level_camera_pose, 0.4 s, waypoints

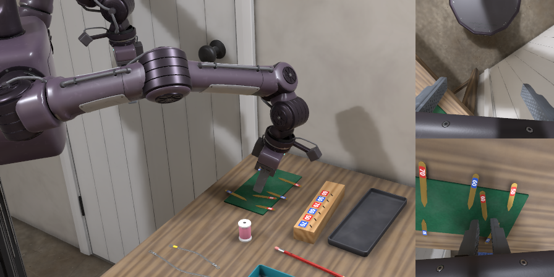R 72 768 1184, -32 94 12, -35 1 -94, 16. L -234 569 1344, 0 100 0, -23 0 97, 110. Camera 808, -3 47 88, 100 7 0
R518692546468594512465501406016 L442642586500600500477500597110

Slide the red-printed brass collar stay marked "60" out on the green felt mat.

R519698546468594512465500406016
